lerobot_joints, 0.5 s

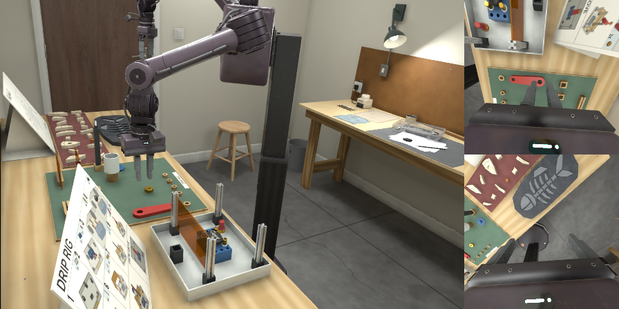R joints 134 31 -128 97 -73 35 149, 504 -183 393, 0 0 -100, 0 -100 0, 110. L joints 60 108 -85 105 -65 3 33, 263 561 176, 0 0 -100, 81 59 0, 21. Torso joints 893. Base. Camera -58 1468 655, 8 -92 -39, -99 -12 8
{"right_j1.pos": 134.4, "right_j2.pos": 30.6, "right_j3.pos": -128.2, "right_j4.pos": 97.5, "right_j5.pos": -72.9, "right_j6.pos": 35.2, "right_j7.pos": 149.4, "right_grip.pos": 100, "left_j1.pos": 60.1, "left_j2.pos": 108.5, "left_j3.pos": -85.4, "left_j4.pos": 104.5, "left_j5.pos": -64.5, "left_j6.pos": 3.0, "left_j7.pos": 33.0, "left_grip.pos": 19, "t1.pos": 893.0, "forward.pos": 0.0, "left.pos": 0.0, "turn_left.pos": 0.0}

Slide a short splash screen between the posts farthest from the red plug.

{"right_j1.pos": 134.5, "right_j2.pos": 30.7, "right_j3.pos": -128.2, "right_j4.pos": 97.6, "right_j5.pos": -72.9, "right_j6.pos": 35.1, "right_j7.pos": 149.5, "right_grip.pos": 100, "left_j1.pos": 61.4, "left_j2.pos": 89.7, "left_j3.pos": -77.4, "left_j4.pos": 101.1, "left_j5.pos": -74.3, "left_j6.pos": -3.6, "left_j7.pos": 46.3, "left_grip.pos": 19, "t1.pos": 893.0, "forward.pos": 0.0, "left.pos": -0.2, "turn_left.pos": 0.0}
